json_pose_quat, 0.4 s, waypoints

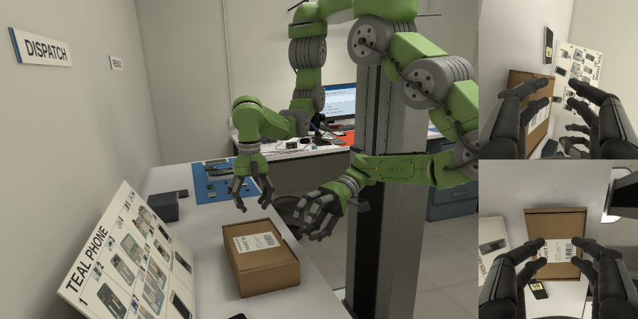R 402 123 960, 2 1 -100, -100 0 -2, 41, tips 18 -28 147, 18 29 147, -18 29 147, -18 -28 146. L 306 262 945, 87 35 -34, 32 13 94, 30, tips 18 23 146, 18 -23 147, -18 -23 147, -18 23 147. Base. Camera 572 847 1320, -18 -94 -29, -97 22 -8
{"right": {"position": [0.402, 0.123, 0.960], "rotation": [0.011, -0.708, 0.706, -0.003], "gripper": 0.041, "thumb": [0.018, -0.028, 0.147], "index": [0.018, 0.029, 0.147], "middle": [-0.018, 0.029, 0.147], "ring": [-0.018, -0.028, 0.146]}, "left": {"position": [0.306, 0.262, 0.945], "rotation": [0.321, 0.459, 0.678, 0.475], "gripper": 0.030, "thumb": [0.018, 0.023, 0.146], "index": [0.018, -0.023, 0.147], "middle": [-0.018, -0.023, 0.147], "ring": [-0.018, 0.023, 0.147]}, "base": [0.000, 0.000, 0.000]}

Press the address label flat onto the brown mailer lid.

{"right": {"position": [0.409, 0.095, 0.979], "rotation": [0.001, -0.708, 0.706, 0.002], "index": [0.018, 0.028, 0.147], "middle": [-0.018, 0.028, 0.147], "ring": [-0.018, -0.028, 0.147]}, "left": {"position": [0.305, 0.262, 0.944]}}
